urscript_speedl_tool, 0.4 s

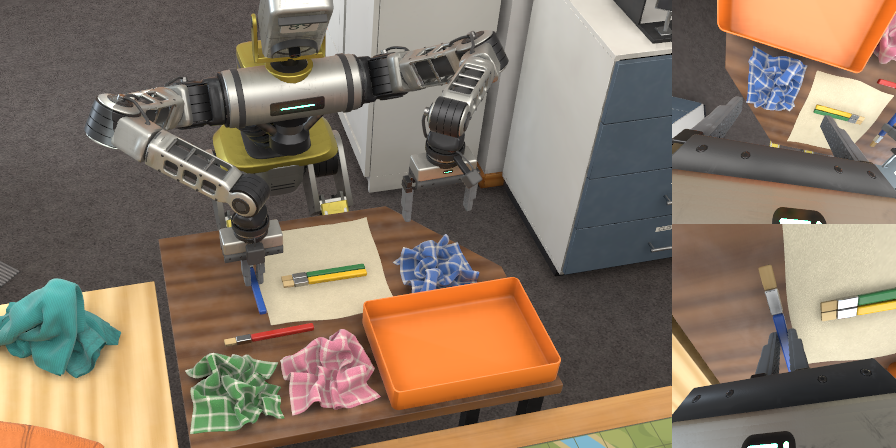R -130 1318 1295, 0 100 0, 96 0 27, 13. L 214 1169 1336, 0 100 0, -96 0 -28, 110. Base. Camera 2164, 1 67 74, 100 -2 0

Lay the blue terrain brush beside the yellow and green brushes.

speedl(in_tool([0.000, 0.056, -0.036, 0.00, 0.00, -0.59]), a=5) # right
rq_move(233) # right
speedl(in_tool([0.000, 0.000, 0.000, 0.00, 0.00, 0.00]), a=5) # left
rq_move(0) # left
set_base([0.000, 0.000, 0.000])
